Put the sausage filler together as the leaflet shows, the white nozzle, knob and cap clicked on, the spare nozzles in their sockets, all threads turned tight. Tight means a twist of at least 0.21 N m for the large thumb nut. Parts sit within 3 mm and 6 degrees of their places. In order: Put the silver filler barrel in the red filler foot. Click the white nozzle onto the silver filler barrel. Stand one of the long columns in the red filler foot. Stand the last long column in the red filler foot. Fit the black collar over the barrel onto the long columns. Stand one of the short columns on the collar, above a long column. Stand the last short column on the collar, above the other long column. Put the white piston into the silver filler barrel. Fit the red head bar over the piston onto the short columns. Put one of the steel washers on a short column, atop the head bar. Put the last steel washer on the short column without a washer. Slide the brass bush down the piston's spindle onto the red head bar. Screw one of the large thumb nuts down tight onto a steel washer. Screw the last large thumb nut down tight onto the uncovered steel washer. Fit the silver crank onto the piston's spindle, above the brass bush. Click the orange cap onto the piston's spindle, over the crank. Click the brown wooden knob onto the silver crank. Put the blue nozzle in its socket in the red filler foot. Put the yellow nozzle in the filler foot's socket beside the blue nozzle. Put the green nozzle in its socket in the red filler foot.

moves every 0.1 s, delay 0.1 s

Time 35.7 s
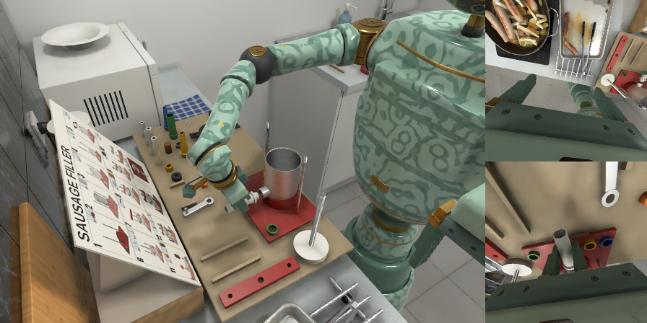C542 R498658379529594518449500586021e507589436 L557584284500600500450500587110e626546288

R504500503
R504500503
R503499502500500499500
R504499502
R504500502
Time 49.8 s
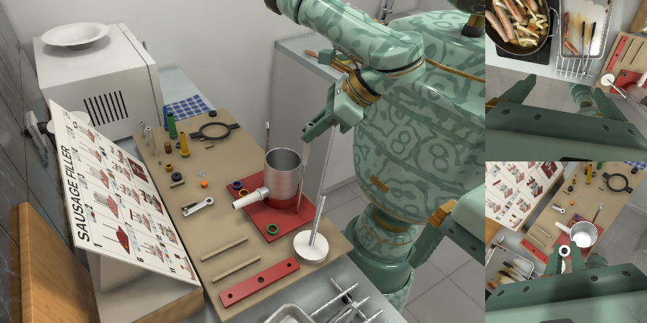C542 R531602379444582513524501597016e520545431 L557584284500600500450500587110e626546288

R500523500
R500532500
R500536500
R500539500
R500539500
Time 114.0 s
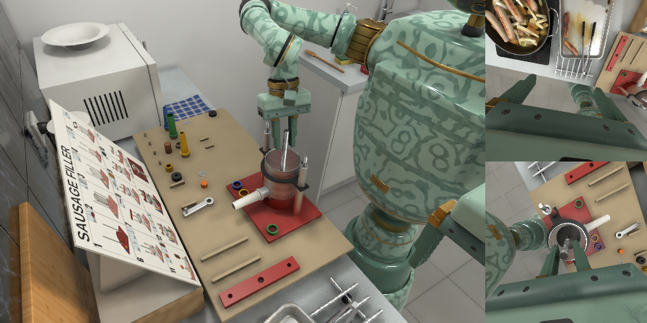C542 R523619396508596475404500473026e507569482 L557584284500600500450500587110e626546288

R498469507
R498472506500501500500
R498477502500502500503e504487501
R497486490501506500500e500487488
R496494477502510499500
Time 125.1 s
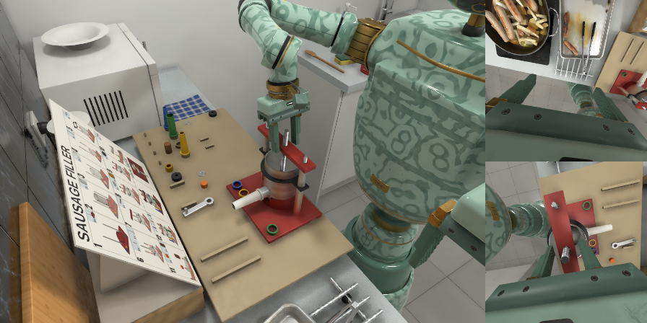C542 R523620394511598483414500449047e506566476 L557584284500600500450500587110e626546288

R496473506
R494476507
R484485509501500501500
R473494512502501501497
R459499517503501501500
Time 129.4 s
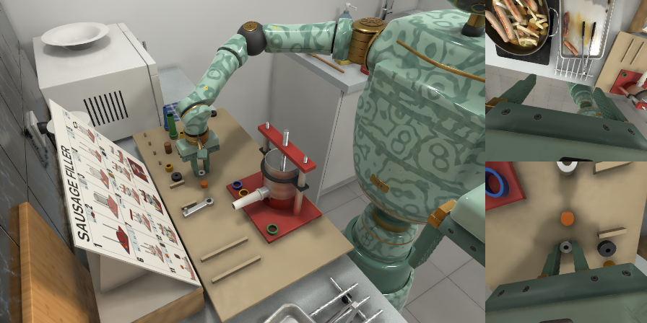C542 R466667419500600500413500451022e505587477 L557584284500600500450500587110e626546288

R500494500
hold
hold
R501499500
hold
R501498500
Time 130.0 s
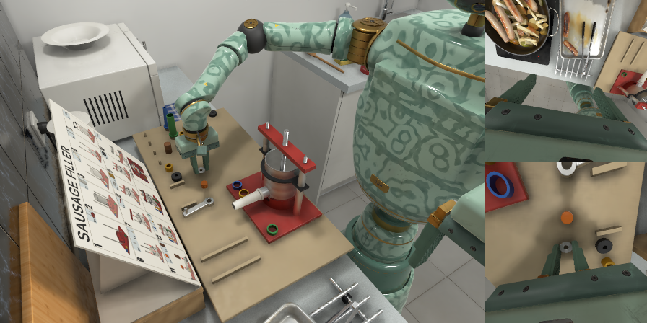C542 R466665419500600500413500451022e505586477 L557584284500600500450500587110e626546288

R506492495500501500500
R512483489500502500500
R520471481500503500500
R525462475500503500500
R529458471500503499500e499476489
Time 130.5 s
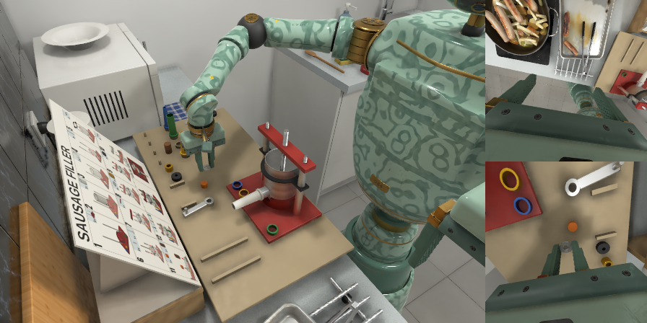C542 R472656413499600500411499454022e504583477 L557584284500600500450500587110e626546288

R530456470500504499500
R531456470500504499500
R532457470500504500500
R536460470500504499500
R539463469500504499500
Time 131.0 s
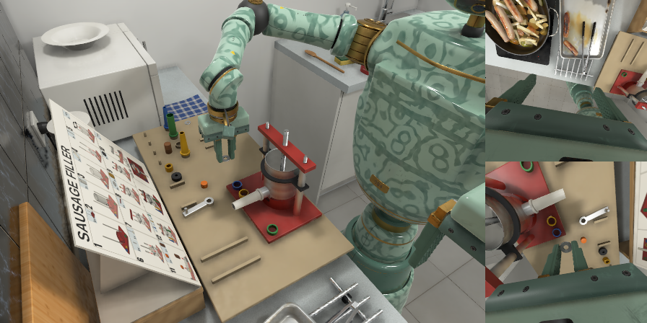C542 R491631396499600500408499462021e505568468 L557584284500600500450500587110e626546288

R541467469500504500500
R544471470500504500500
R546475471500504499500
R547478473500504499500
R546481483500503499500
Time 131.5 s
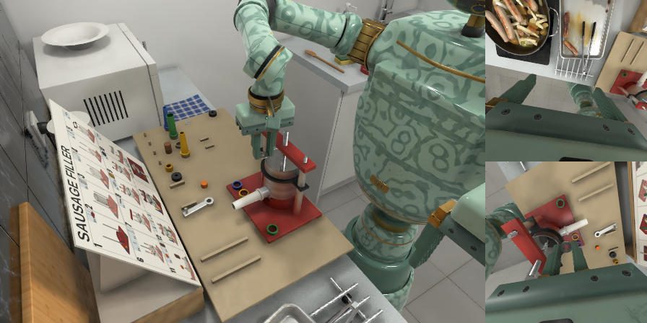C542 R515616380500600500405500469021e507560453 L557584284500600500450500587110e626546288

R543483494500503500500
R535486503
R526492508500502499500
R516500508
R508507505
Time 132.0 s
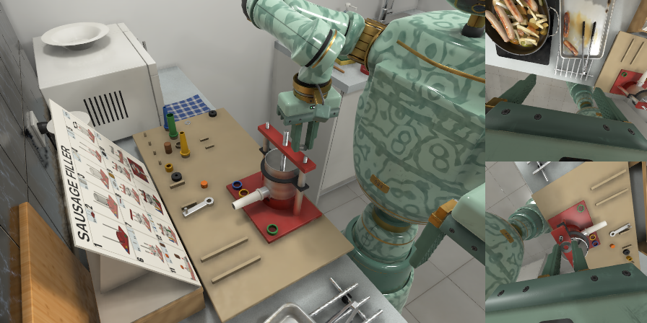C542 R531610380500600500404500473021e509556450 L557584284500600500450500587110e626546288

R503507502500500500500
R501503501
hold
hold
hold
hold
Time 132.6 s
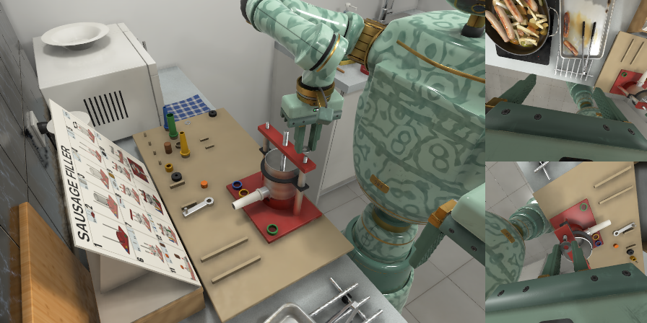C542 R532613381500600500404500473021e508557450 L557584284500600500450500587110e626546288

hold
R501500499
R501501497
R502503496
R502503496
R501503497
R501504498
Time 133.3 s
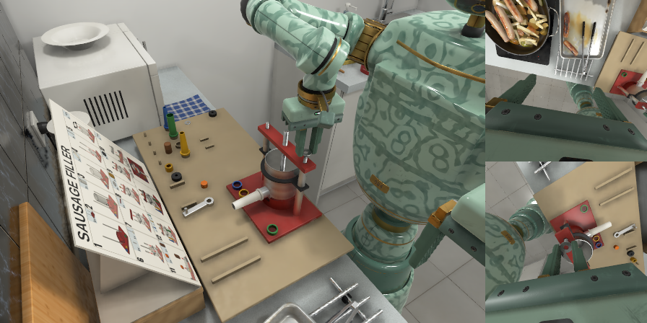C542 R533614379500600500404500473021e508558449 L557584284500600500450500587110e626546288

R501504499
R501504500
R500505500
R500505501
R500505501
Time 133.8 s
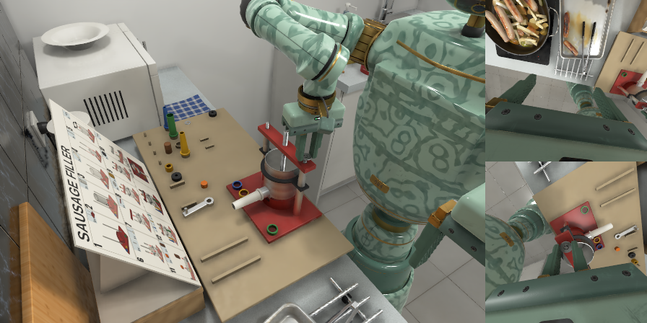C542 R533616379500600500404500473021e508559448 L557584284500600500450500587110e626546288

R501505500
R501505500
R500505500
R500504501
hold
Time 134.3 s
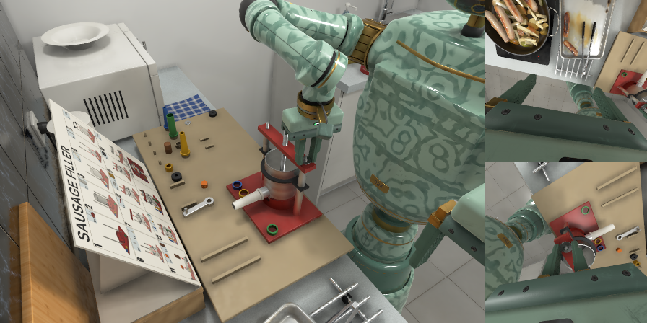C542 R533620379500600500404500473021e507561448 L557584284500600500450500587110e626546288

hold
R501501500500500500517
hold
hold
R500500501
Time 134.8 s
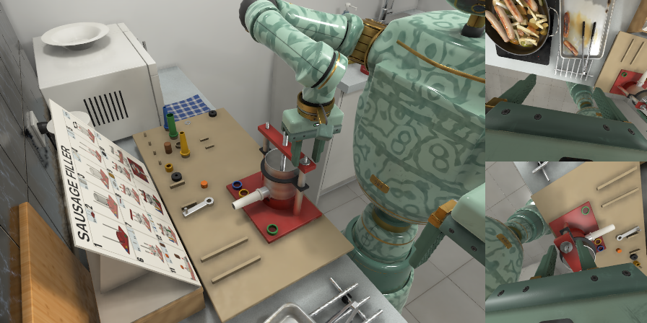C542 R533620379500600500404500473038e507561447 L557584284500600500450500587110e626547288

hold
hold
R500489501
R498478503500501500500
R492472511500504500500
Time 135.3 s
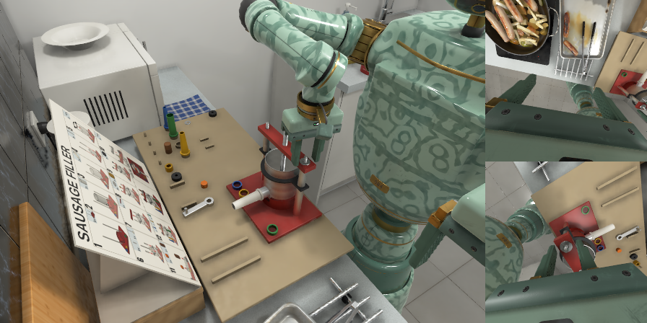C542 R533617379500600500404500473038e508559449 L557584284500600500450500587110e626547288

R485473521500508500500
R474477533500512500500
R466483543500514500500
R462491549500515500500
R461497551500516500500
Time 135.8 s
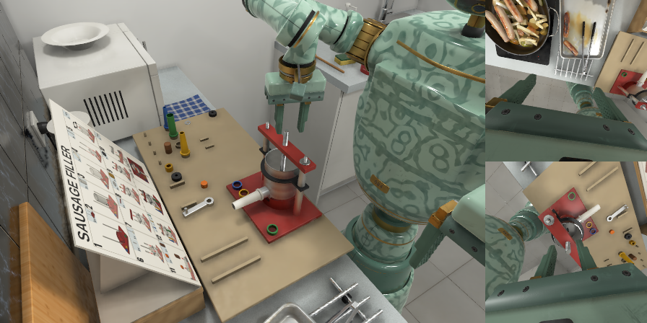C542 R520605395500600499400500492038e509555471 L557584284500600500450500587110e626547288

R461500551501516500500
R461501550501515500500
R460503550501516500500
R460507550501516500500
R461513549501516500500
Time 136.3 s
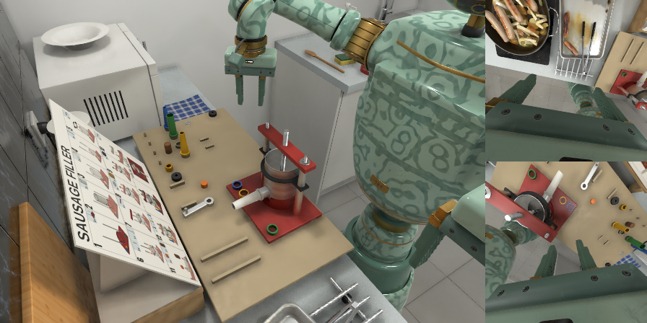C542 R500605419500600499402500518038e513560491 L557584284500600501450500587110e626547288

R462519548501516501500
R464526546501516501500
R465532544501516501500
R467537542501516500500
R468539541501516500500
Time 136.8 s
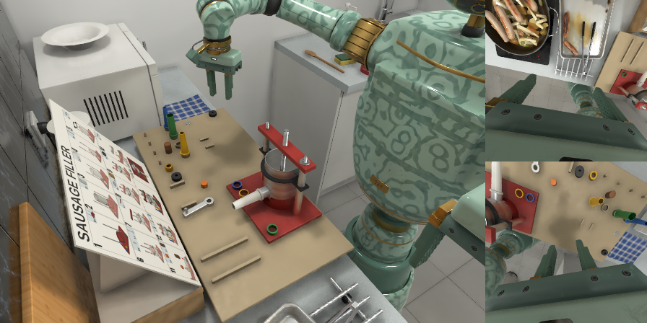C542 R478618446500600499413501549038e520571508 L557584284500600500450500587110e626547288

R468540541501516501500
R468540541501516501500
R468540540501516501500
R469540540501515501500
R469540540501515501500
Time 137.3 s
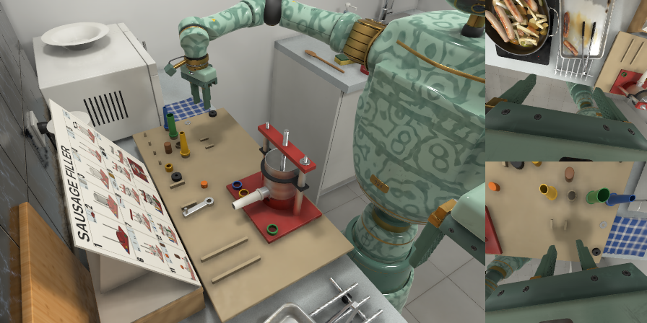C542 R461640467501600500431501572038e520579510 L557584284500600500450500587110e626547288

R469539539500515501500e492510490
R472535535500514501500e491510487
R477530529501511502500e488510485
R485524518501507502500e491510488
R492518509e494509492
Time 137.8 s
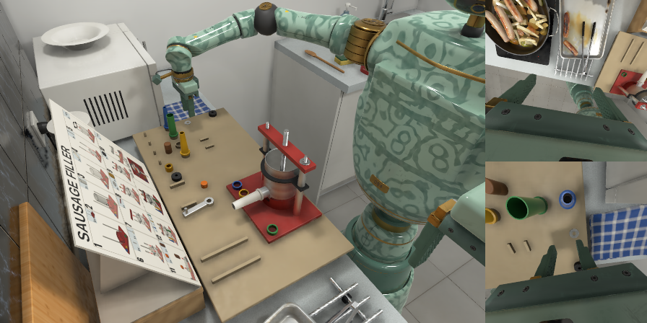C542 R447658485501600500450501586038e515585503 L556584284500600500450500587110e626546288

R497511504501501501500
hold
hold
R500500500
hold
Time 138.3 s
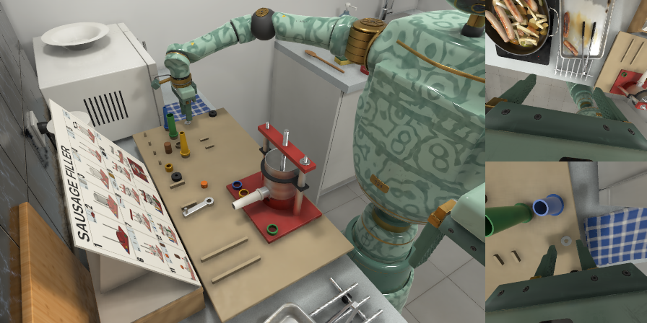C542 R446662486500600501451499587038e514586502 L557584284500600500450500587110e626546288

hold
hold
R500505500
R500511500
R500513500
R500510500
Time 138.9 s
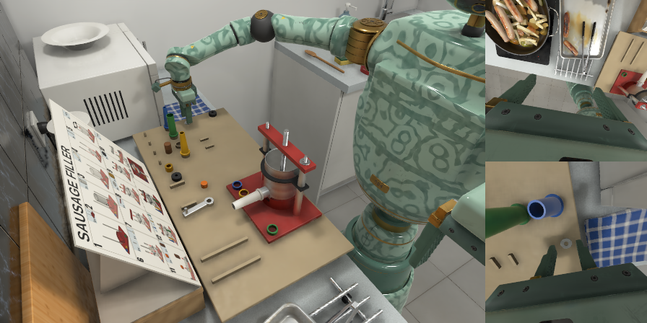C542 R446666486500600501451499587038e514588501 L557584284500600500450500587110e626546288

R500507500
R501505500
R501503500
R500502500
hold
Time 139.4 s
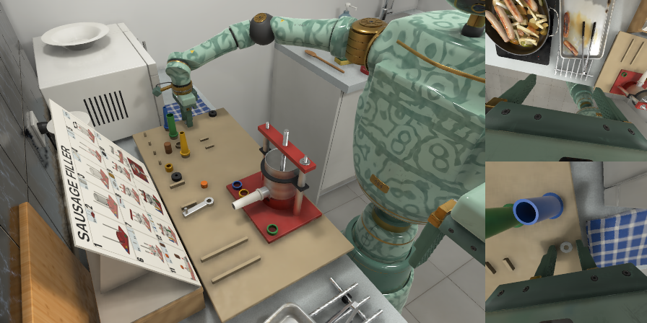C542 R446669486500600500451499587038e513589500 L557584284500600500450500587110e626546288

R500501500500500500462
hold
R500501501
hold
R500498501
R500491501
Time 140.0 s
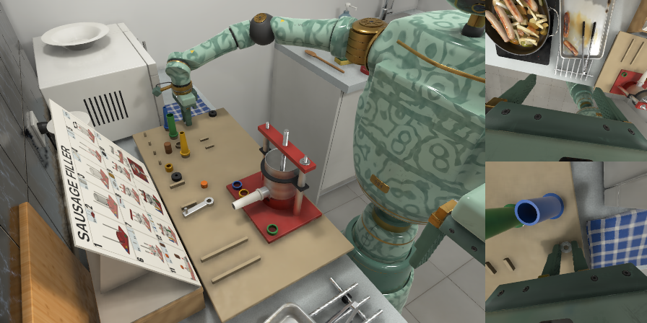C542 R446669486500600500451500587021e513589500 L557584284500600500450500587110e626546288

R501488500
R501491500
hold
hold
hold
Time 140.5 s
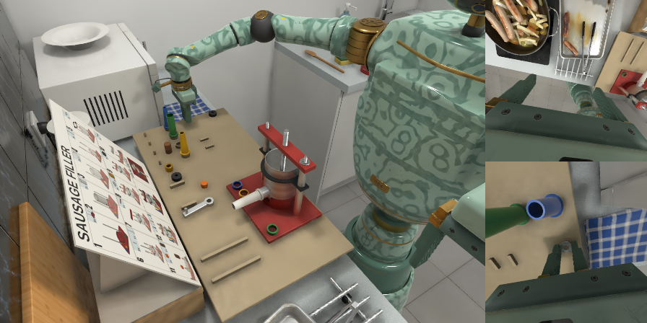C542 R446665486500600501451499587021e514588501 L557584284500600500450500587110e626546288

R507494493500498500500
R515487484500495500500
R524479475500492500500
R531474468499490500500
R535471463499489499500
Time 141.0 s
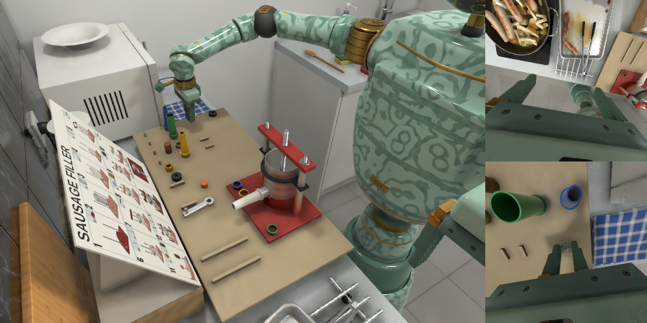C542 R453659478499600501444499583021e519583508 L557584284500600500450500587110e626546288

R536470461500488499500
R536470460500487499500
R536470461500487499500
R537470461500488499500
R537469461499488499500
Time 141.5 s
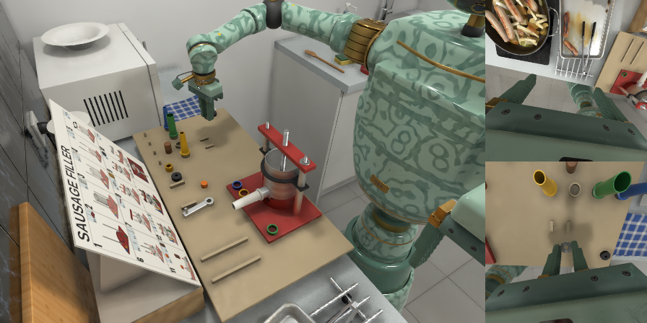C542 R472643458498600501427498568021e522579512 L557584284500600500450500587110e626546288

R537469460499487498500e494486490
R536470460500487499500e491483486
R536470460500487499500
R537470460500487499500
R537469460500487499500
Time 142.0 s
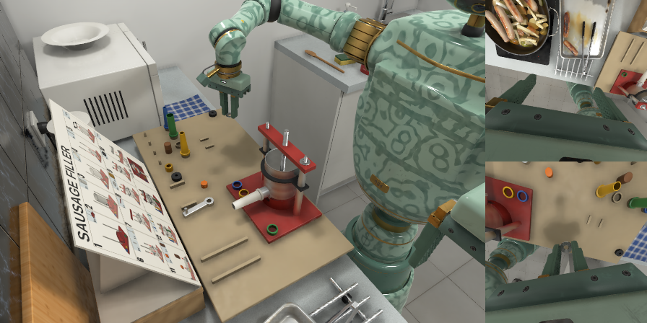C542 R489628439499600500414499551021e519573507 L557584284500600500450500587110e626546288

R536470461500488499500
R534472463500488499500
R531475467500489499500
R525480473499492499500
R519487480499494499500
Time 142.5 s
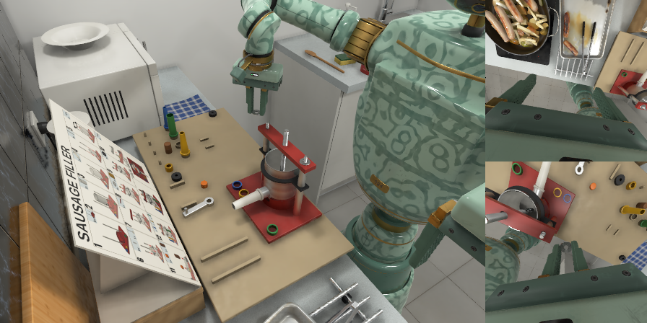C542 R509612418499600501405499530021e512562490 L557584284500600500450500587110e626546288

R512498488499496499500
R506505494
R502506498500499500500
hold
hold
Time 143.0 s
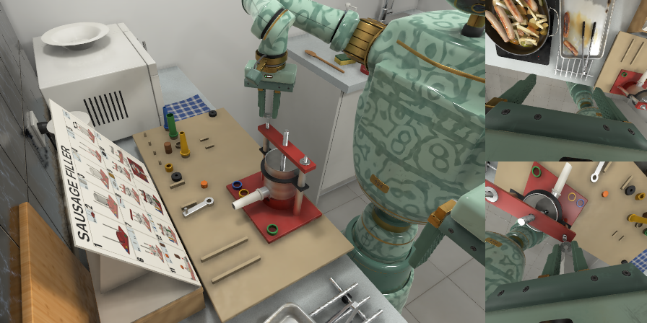C542 R514612413500600500403500525021e510562487 L557584284500600500450500587110e626546288

hold
R501500500
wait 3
R500500499
R500501497
R499502496
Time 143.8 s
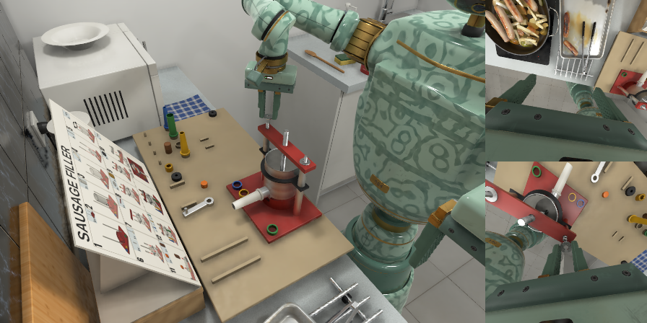C542 R514613413500600500403500525021e510562486 L557584284500600500450500587110e626546288

R499503496
R500503497
R500504498
R500504499
R501505500
